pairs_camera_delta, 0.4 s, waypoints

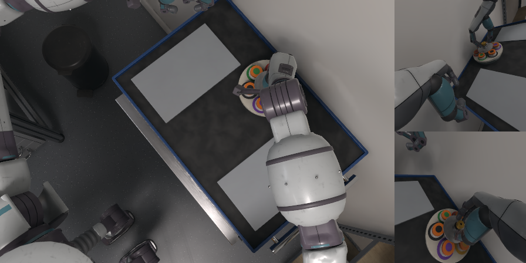R 209 -139 970, 2 18 98, 36 -92 16, 28, tips 21 34 153, 33 83 155, 9 83 154. L -32 -337 956, 0 16 99, -100 7 -1, 25, tips 24 -27 133, 25 -90 135, 9 -54 93. Base. Camera 1042, 0 -17 -99

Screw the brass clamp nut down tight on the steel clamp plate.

R: position x=+2 y=-2 z=+1 rotation rx=+0.3 ry=-6.6 rz=-35.4 grip=+1 thumb thumb_x=+0 thumb_y=+0 thumb_z=+0 index index_x=+1 index_y=+1 index_z=+0 middle middle_x=+0 middle_y=+0 middle_z=+0 | L: position x=+0 y=+0 z=+0 grip=-1 thumb thumb_x=+0 thumb_y=+1 thumb_z=+0 index index_x=+1 index_y=+0 index_z=+0 middle middle_x=+0 middle_y=+0 middle_z=+0 | base forward=+0 left=+0 turn_left=+0.0
